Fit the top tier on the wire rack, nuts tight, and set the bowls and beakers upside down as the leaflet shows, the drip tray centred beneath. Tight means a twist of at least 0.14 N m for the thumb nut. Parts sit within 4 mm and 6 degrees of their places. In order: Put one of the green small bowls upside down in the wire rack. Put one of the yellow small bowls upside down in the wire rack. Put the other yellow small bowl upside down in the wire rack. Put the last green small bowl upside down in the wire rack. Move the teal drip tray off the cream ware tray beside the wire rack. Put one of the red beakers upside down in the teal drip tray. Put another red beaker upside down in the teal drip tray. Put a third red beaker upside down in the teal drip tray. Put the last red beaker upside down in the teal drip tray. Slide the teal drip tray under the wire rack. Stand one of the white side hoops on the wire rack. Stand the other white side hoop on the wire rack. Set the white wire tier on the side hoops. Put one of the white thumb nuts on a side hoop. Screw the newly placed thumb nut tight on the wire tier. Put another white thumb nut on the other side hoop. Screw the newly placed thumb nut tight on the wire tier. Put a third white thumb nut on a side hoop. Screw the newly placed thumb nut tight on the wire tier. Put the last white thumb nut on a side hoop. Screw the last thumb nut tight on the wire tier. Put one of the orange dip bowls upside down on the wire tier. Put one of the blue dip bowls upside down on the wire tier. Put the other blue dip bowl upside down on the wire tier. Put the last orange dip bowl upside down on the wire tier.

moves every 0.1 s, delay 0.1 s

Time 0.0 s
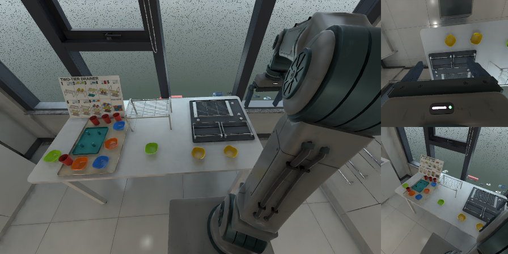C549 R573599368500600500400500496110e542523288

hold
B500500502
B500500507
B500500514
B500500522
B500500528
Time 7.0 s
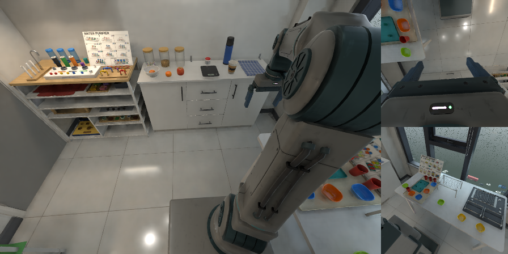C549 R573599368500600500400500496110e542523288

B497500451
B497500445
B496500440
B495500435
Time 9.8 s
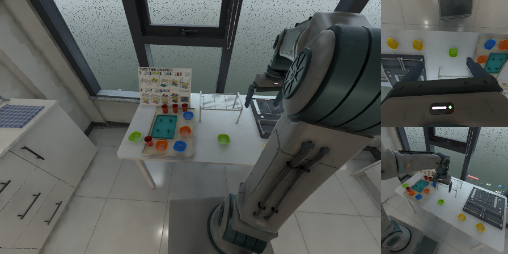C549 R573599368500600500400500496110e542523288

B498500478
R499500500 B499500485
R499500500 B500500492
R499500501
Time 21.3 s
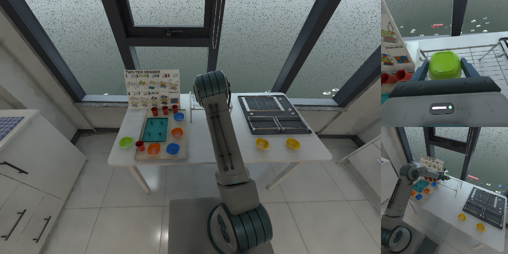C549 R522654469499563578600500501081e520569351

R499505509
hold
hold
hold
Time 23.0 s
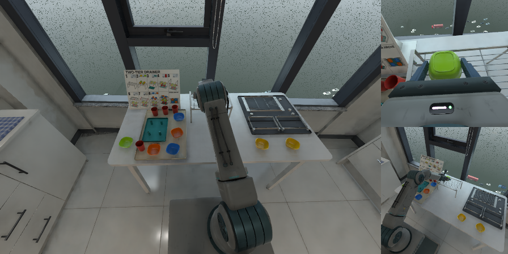C549 R520664474499563578600499502081e519578356

R501501500500500500510
hold
hold
hold
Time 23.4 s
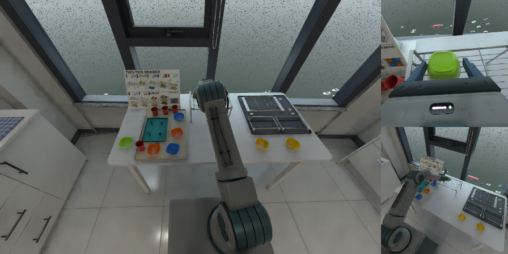C549 R520664474499563578600500501091e519578356

hold
R498501500
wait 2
R499495496499499500503
R500488492499500500500
R503476489500502503500
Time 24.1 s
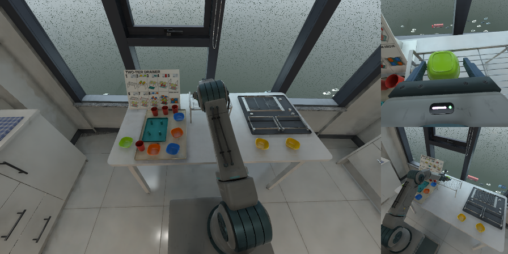C549 R520660472499564577600500501094e520575355

R506469485500505506500
R522467478500512513500
R534471470499518520500
R541480463499522525500
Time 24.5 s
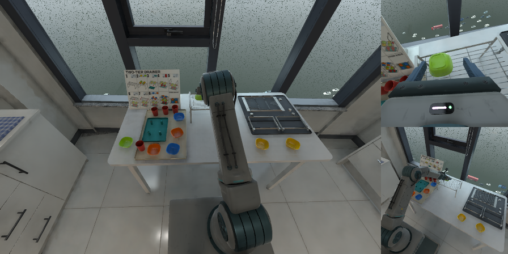C549 R528649463500563577597518486094e524561347

R544490461499524528500e526470479
R543499461499525529500e530476481
R541503463498526530500e531480483
R537506464498526530500e531483485
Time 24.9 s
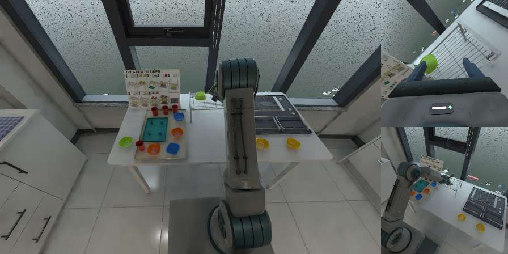C549 R546646447501565576570554454094e534550339

R535507465498526529500
R535508466498526528500
R534509467497526528500
R532510468497527528500
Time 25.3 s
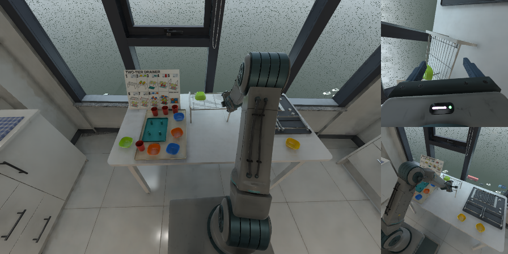C549 R562650430502568573512573432094e548545332

R532511468497528527500
R532512467497528526500
R533512467497528526500
R533512468498529525500
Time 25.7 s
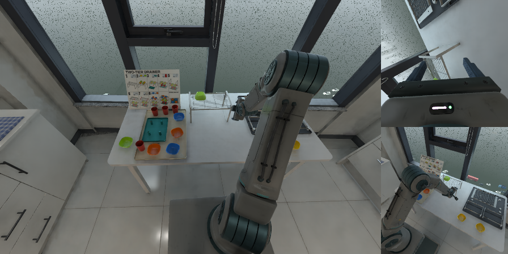C549 R576655416505572569456564437094e562543326

R533513468498530524500
R532513468498530524500
R534514467498531523500
R535515466498531522500
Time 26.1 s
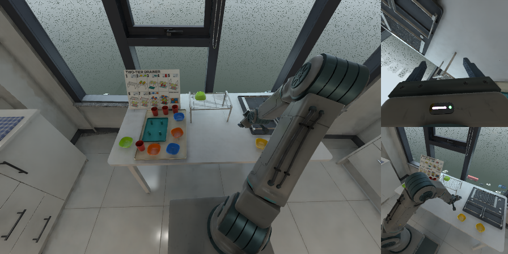C549 R588660404510576565419543461094e574543319

R534515467499532521500
R536515466500532520500
R536515466501531519500
R534514470501527516500
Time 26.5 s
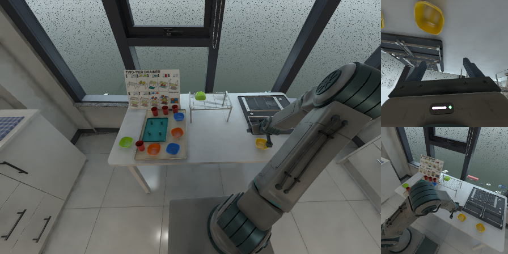C549 R605668388516580558401512510094e585545311

R530513475501523513500
R521511483501516509500
R514509490501510505500
R507505495500505502500
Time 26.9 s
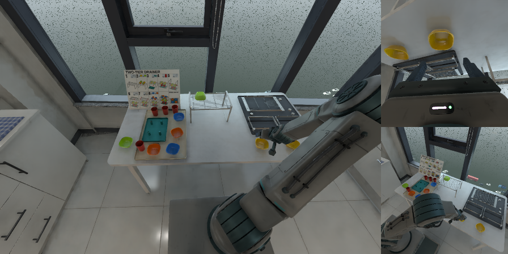C549 R614672382518581556405500531094e592548307

R502502499500502501500
R500500500
hold
hold
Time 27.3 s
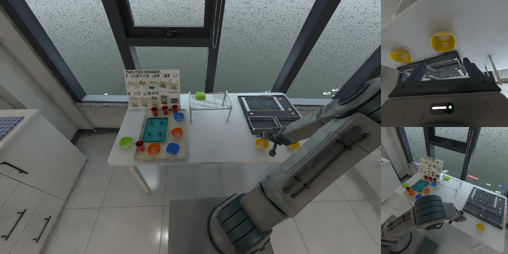C549 R614672381518581555405500532094e593549307

hold
R500507501502500499500
R500516501505500498500
R501526501508500497500
R501531502510500497500
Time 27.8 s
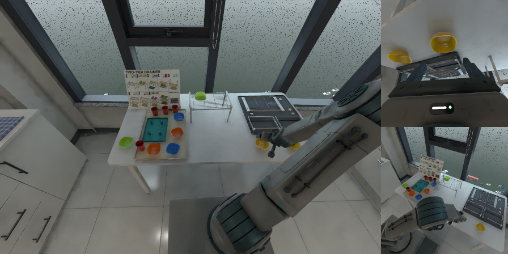C549 R614677382520578559405500532094e598555308

R501531503508501497500
R501527505505501498500
R501522506
R502518505
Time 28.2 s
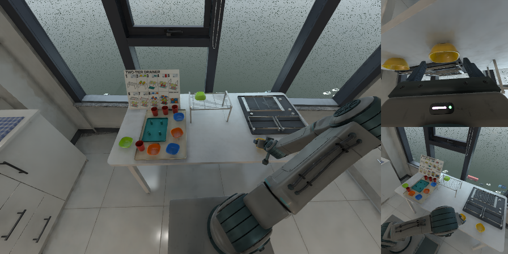C549 R615690384523571567405500532094e606567313

R502510503e507511501
Re504505498
hold
hold
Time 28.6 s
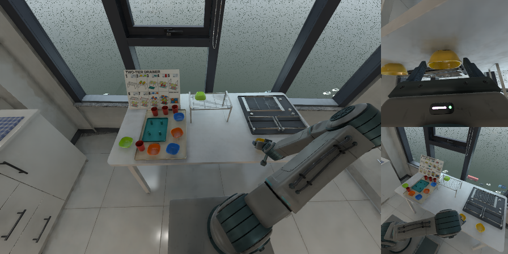C549 R615692385523571567405500533094e607570313

R499500500500500500497
R499500500500500500496
R500500500500500500497
hold
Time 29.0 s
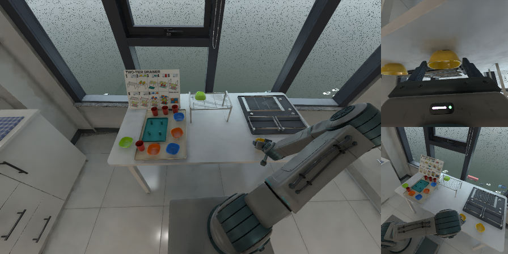C549 R615692385523571567405500532088e607570313

R500500499500500500497
hold
R500500500500500500497
hold
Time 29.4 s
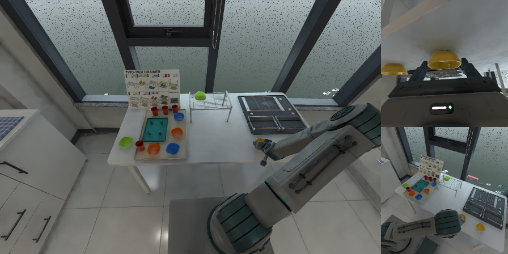C549 R615692385523571567405500532082e607570313

R500500500500500500497
hold
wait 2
R500493500
R500486501500499499500
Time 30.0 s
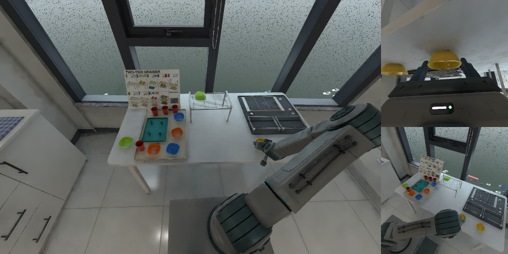C549 R615692385523571567405500532081e607569313

R497482505499494494500
R493482509498488488500
R489485515497481480500
R487488518496477474500
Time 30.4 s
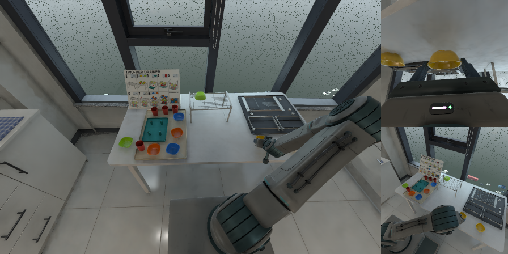C549 R612684388524569569403517516081e600562317

R486491520494475471500
R486493519494475470500
R488493519494475470500
R489494518494475470500e470499524
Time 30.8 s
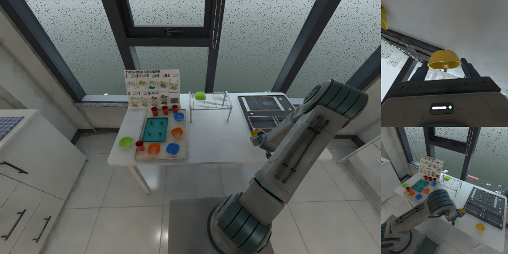C549 R607681395526564572416552483081e586560329

R489495518493475469500e471501522
R489497517493476469500
R489497517493476469500
R489497517493476469500
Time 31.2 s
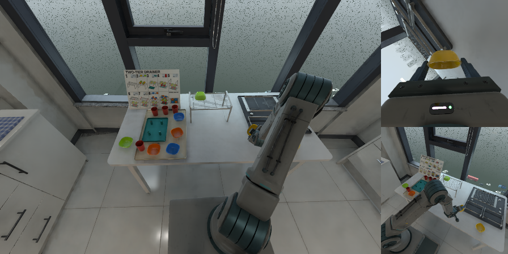C549 R602679404527559576466580450081e573561339

R489498517493476469500
R489499518493477469500
R489500518492477469500
R489501518492477468500e470511516
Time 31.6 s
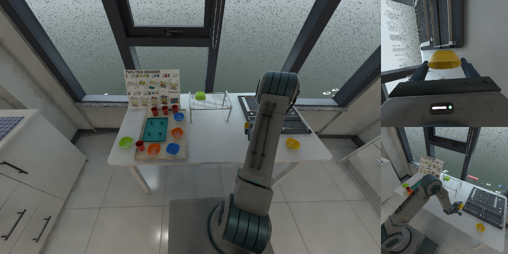C549 R598679411526556579523576439081e559564347

R489502518493477468500e471514516
R489503518493477469500
R488504519493477469500
R488506519494477469500
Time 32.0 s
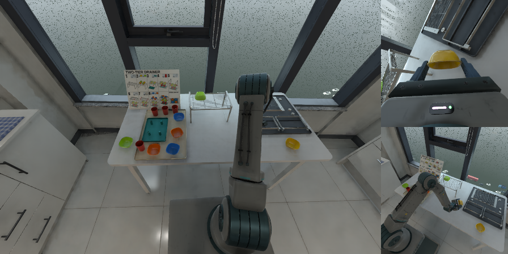C549 R593680419523553582573546449081e546571354

R488508518494479470500
R489510517495481473500
R491510514496485478500
R494510509497489484500
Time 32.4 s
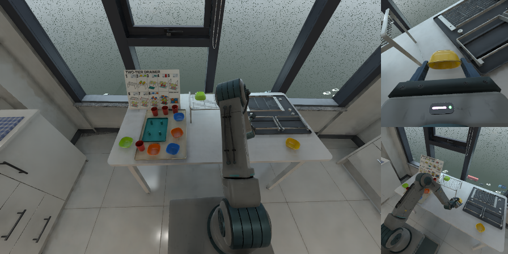C549 R589683426521551584594512469081e533581359

R497509504499494491500
R499510501
R500509499499500500500
R499507497496500501500
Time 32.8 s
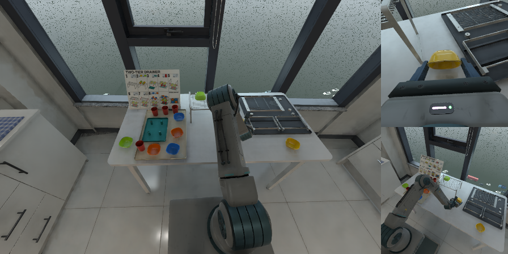C549 R588687428520550584597501476081e531586361

R499507493492500502500e506491497
R498510490489500503500e508488496
R498510490488500503500e509487495
R498509491487500503500
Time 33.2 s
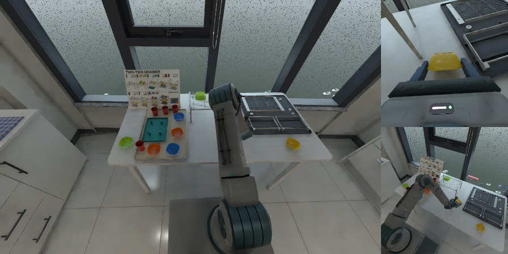C549 R587691424518562576597501477081e533582359

R498510492487500503500
R499511494488500503500
R499510495489501503500
R500507497492501502500
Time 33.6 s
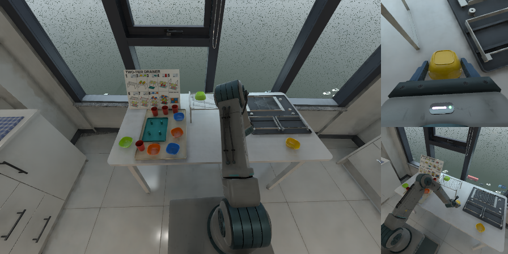C549 R586695422515575564597501476081e539578358

R500504499496500501500
hold
hold
hold
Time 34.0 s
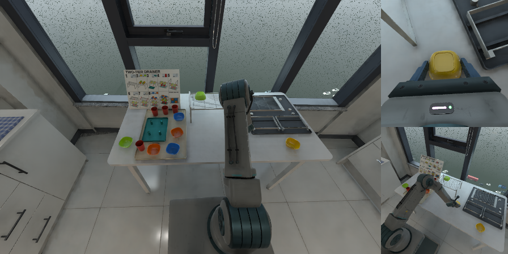C549 R586696421515577562597501476081e540578357

R500493500
R500484500
R499473499501499501500
R497463499502498501500
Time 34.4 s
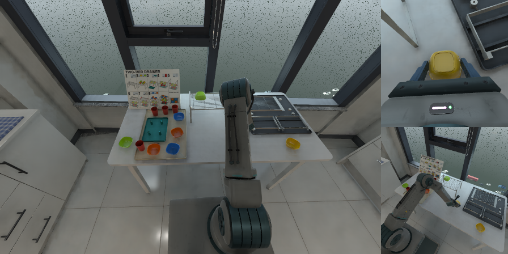C549 R586690421514577562597502477081e541572355

R493452499504498502500
R488445499505497503500
R484442502506496504500
R479442507507496504500
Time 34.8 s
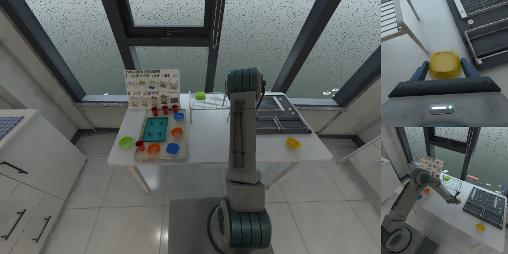C549 R581668421508573568598507481081e542555343

R473447516507495504500
R467455526507495503500
R467467538506495500500
R465479547505494499500
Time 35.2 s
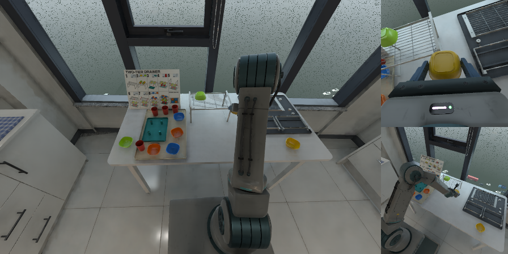C549 R568649432501566575599512489081e540547336

R467490552504494497500
R472497554503495496500
R474504555502495495500e500528525
R478509553502495495500e505532527
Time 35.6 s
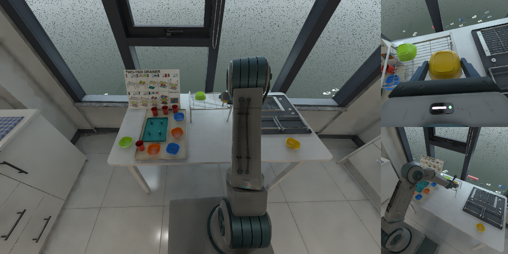C549 R557646451498563577600507497081e538555344

R485513545502496496500e508533525
R489514536501497497500e510531521
R494513525501499497500e508524515
R497511515
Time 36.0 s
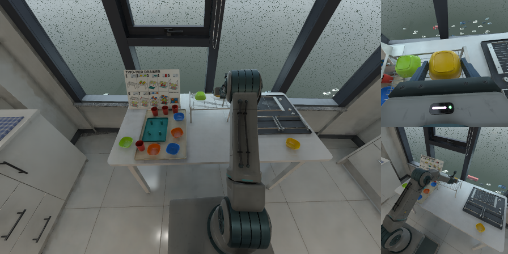C549 R550652469497562578600501503081e542568352

R499507507
R499503503500499500500
hold
hold
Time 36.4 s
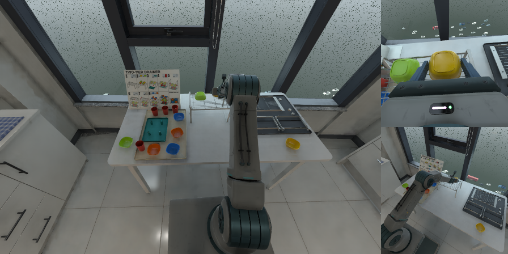C549 R550655472497562578600500503081e544570354

hold
R500505501499500500500e500505503
R501510504497500500500e494510506
R500514505496500500500e485513507
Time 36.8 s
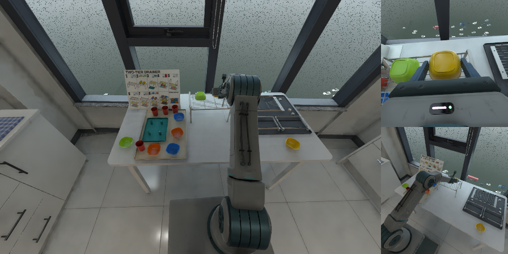C549 R550657473497564577600500503081e543572355

R499514504496500500500e482514508
R499513502497500500500e486513507
R500512501e492510505
R500509500e497506503
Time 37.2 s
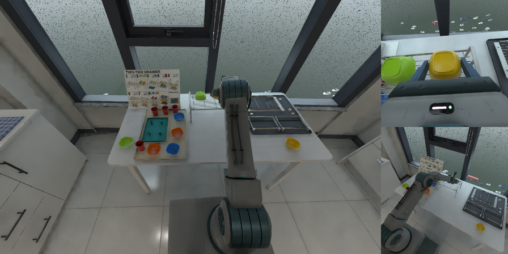C549 R550662474497567574600500503081e537578358

Re500503502
hold
hold
R500501500499500500510
